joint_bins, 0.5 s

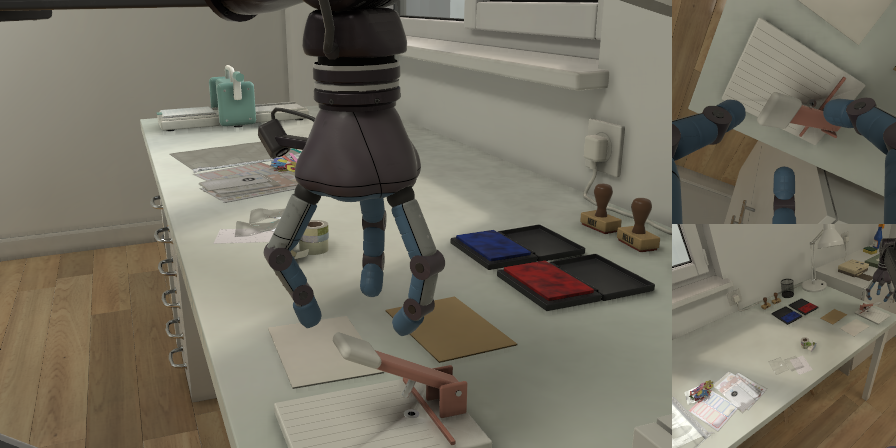R joints 96 257 257 0 -90 -50, -43 -949 121, 0 0 -100, 70 -71 0, 64, tips 0 -40 147, 35 20 147, -35 20 147. Torso joints 627. Camera -482 -1164 345, 84 45 -32, 46 -89 -3

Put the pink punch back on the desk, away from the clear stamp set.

128 128 128 128 128 128 115 128 128 128 128 128 128 128 128 128 136
